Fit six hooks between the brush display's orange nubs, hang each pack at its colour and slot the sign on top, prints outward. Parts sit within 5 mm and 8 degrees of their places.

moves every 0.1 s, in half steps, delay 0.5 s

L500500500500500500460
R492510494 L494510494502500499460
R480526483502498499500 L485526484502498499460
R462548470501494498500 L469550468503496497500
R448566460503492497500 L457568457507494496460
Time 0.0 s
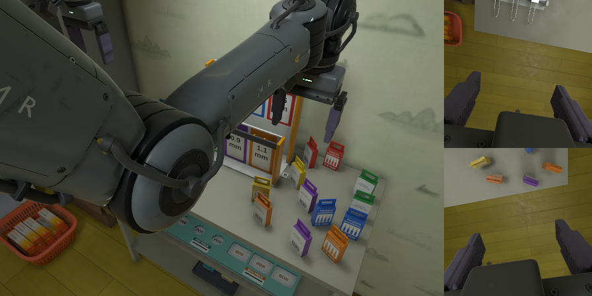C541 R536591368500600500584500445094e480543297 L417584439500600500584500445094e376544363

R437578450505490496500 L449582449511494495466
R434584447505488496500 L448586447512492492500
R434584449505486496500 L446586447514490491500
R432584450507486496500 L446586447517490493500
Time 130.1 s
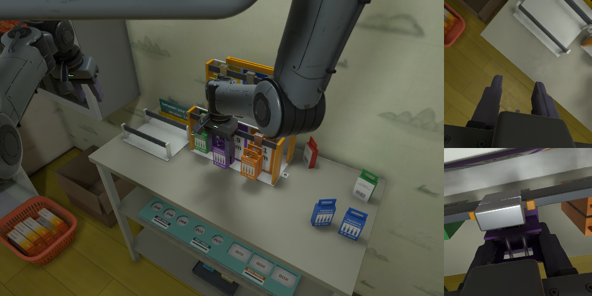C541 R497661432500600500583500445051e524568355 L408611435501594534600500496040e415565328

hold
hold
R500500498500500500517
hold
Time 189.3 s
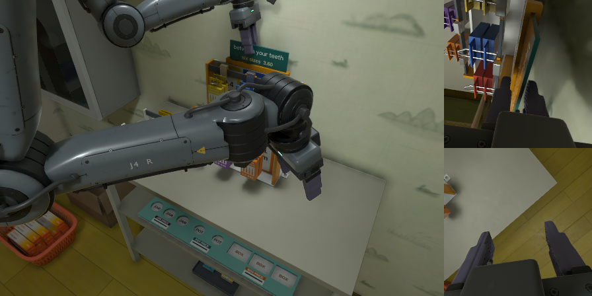C541 R536611353531594515544500410068e434565315 L522598480521597486555500584020e439562437

L459444479500500497500
L432468462501500496500e438524470
L412494445
L405510435499500499500
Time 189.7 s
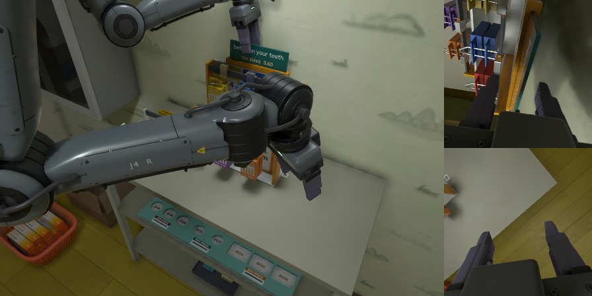C541 R536611353531594515544500410068e434565315 L522595480521597486555500584056e439562438

L408514438
L411516438500500503500
L415518445499500504500
L434516456499500504500
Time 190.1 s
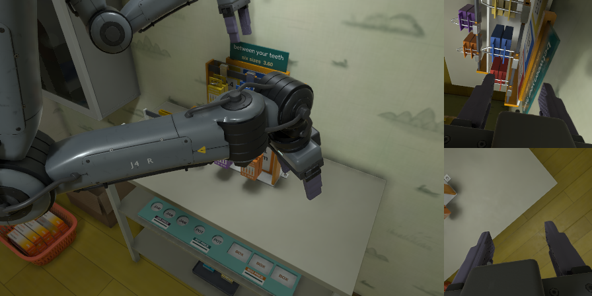C541 R536611353531594515544500410068e434565315 L511586474523596488555498584059e431565436

L456510471499500504500
L480504487
L494502495
hold
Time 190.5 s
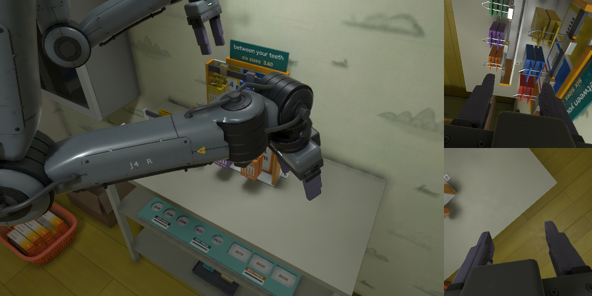C541 R536611353531594515544500410068e434565315 L491589460523597488554498584059e409569426

hold
hold
hold
hold
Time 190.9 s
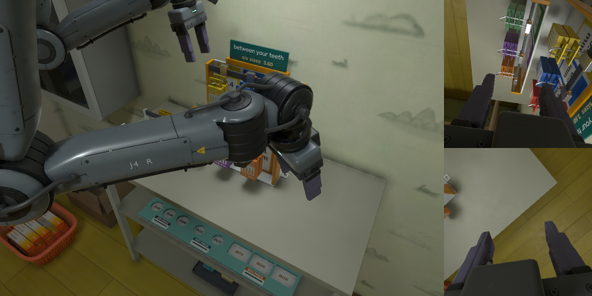C541 R536611353531594515544500410068e434565315 L482591454521597487554500584059e397568422

hold
hold
hold
hold
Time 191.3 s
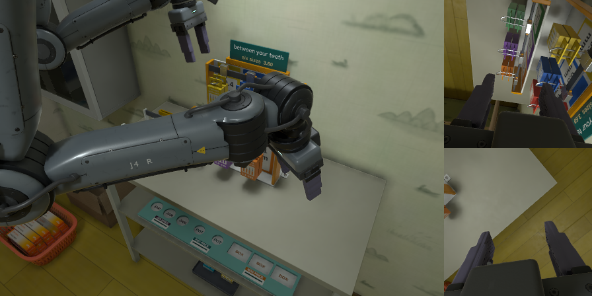C541 R536611353531594515544500410068e434565315 L482591454521597487554500584059e397568422

hold
hold
hold
hold
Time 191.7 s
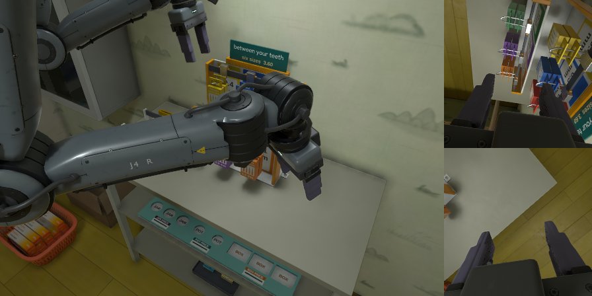C541 R536611353531594515544500410068e434565315 L482591454521597487554500584059e397568422

done
